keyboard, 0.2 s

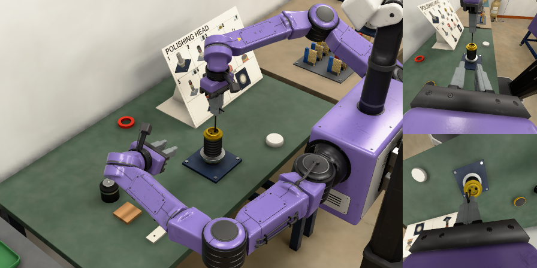R 55 1005 1350, 0 100 0, -73 0 -69, 3. L -82 987 1146, 48 38 79, 81 16 -56, 25. Base. Camera 1215, 1 63 78, 100 -1 0

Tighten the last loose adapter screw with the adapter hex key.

R> f2 x3
